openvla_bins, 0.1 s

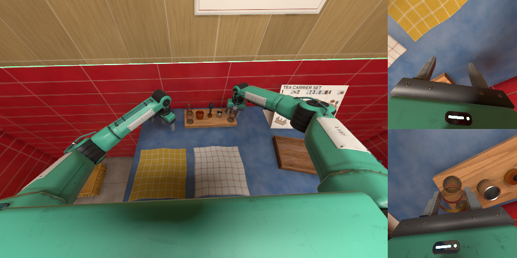R 271 -100 909, 0 60 80, -98 -17 13, 53. L -154 -21 787, 0 59 80, -74 -54 40, 72. Base. Camera 752, 0 -60 -80

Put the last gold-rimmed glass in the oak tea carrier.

128 129 130 128 128 128 102 128 128 128 128 128 128 166 128 128 128
